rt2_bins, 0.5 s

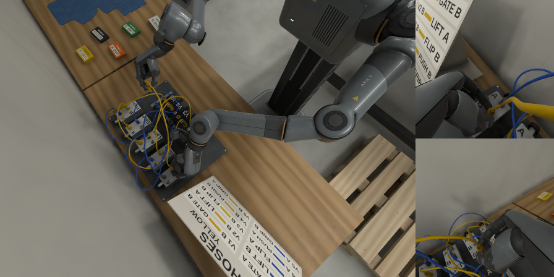R 663 -207 208, 44 50 -74, 62 -77 -15, 0, tips 17 36 123, 25 59 125, 6 45 63, -14 42 56. L 768 44 69, 58 -42 -70, -33 -90 28, 0, tips 17 -33 123, 24 -54 123, 6 -45 64, -14 -43 57. Base. Camera 729 240 754, -18 -29 -94, -78 62 -5

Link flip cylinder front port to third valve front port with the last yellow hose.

0 128 128 128 128 128 128 255 128 128 128 128 128 128 128 128 128 128 128 128 128 128 125 128 128 128 255 127 130 129 129 125 130 128 128 128 128 128 128 128 128 128
